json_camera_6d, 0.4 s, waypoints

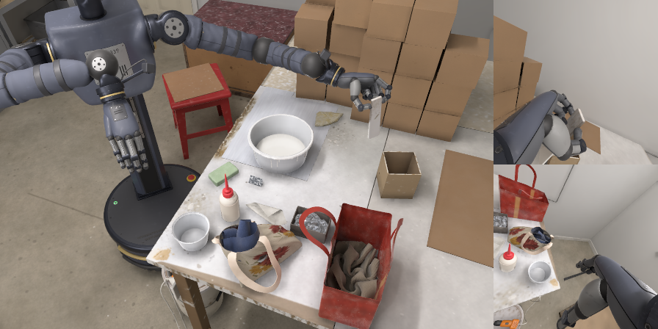R -276 -35 1034, 5 69 73, 37 66 -65, 96, tips 15 -12 123, 21 106 124, 4 106 125, -13 107 122, -28 104 102. L 362 -158 1122, 37 90 -23, -92 39 4, 15, tips 17 -26 106, 17 -67 108, 6 -45 63, -10 -43 56, -22 -42 51. Camera 1023, -5 -69 -73
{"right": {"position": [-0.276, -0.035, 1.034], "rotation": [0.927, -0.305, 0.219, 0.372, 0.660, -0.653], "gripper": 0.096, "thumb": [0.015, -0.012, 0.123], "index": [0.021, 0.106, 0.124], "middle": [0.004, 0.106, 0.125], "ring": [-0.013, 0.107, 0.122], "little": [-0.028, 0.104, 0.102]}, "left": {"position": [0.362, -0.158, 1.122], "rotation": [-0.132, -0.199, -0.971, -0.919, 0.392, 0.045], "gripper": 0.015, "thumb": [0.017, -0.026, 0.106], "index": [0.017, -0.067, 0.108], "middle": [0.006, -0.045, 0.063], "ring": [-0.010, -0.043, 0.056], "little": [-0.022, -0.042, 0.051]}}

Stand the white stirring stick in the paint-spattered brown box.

{"right": {"position": [-0.276, -0.035, 1.034], "rotation": [0.927, -0.305, 0.219, 0.371, 0.661, -0.652], "gripper": 0.096, "thumb": [0.015, -0.012, 0.123], "index": [0.021, 0.106, 0.124], "middle": [0.004, 0.106, 0.125], "ring": [-0.013, 0.107, 0.122], "little": [-0.028, 0.104, 0.102]}, "left": {"position": [0.428, -0.154, 1.108], "rotation": [0.011, -0.411, -0.911, -0.881, 0.427, -0.203], "gripper": 0.000, "thumb": [0.017, -0.034, 0.103], "index": [0.019, -0.056, 0.103], "middle": [0.006, -0.044, 0.063], "ring": [-0.011, -0.043, 0.055], "little": [-0.021, -0.041, 0.051]}}
